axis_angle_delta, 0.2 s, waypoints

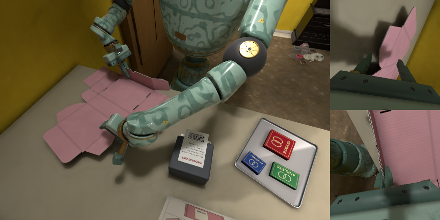R 371 -130 51, -3 43 -90, 100 7 0, 3. L 611 77 61, 22 -68 -70, 21 -66 72, 70. Base. Camera 664 402 546, -42 -42 -81, -68 73 -3

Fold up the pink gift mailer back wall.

right position: 0.0 0.0 0.0; rotation: 0.98 0.12 0.18 0.3; gripper: 0.0
left position: -0.2 -2.5 -0.8; rotation: 0.00 0.03 1.00 1.0
base: 0.0 0.0 0.0
